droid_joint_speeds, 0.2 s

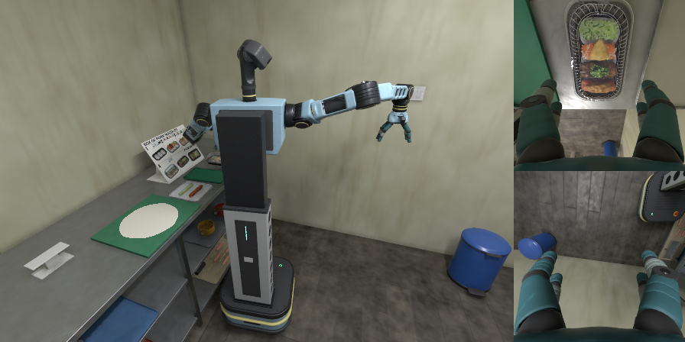R joints 47 125 -62 85 -66 83 55, 215 -672 1133, 0 0 -100, 0 100 0, 112, tips 19 -66 131, 19 66 131, -19 66 131, -19 -66 131. L joints 37 39 -27 81 -132 102 6, 524 342 947, 1 0 -100, 99 -16 1, 112, tips 19 66 131, 19 -67 131, -19 -66 131, -19 66 131. Torso joints 791. Base. Camera -1056 -294 1576, 87 22 -45, 22 -97 -5

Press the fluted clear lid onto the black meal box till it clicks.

done
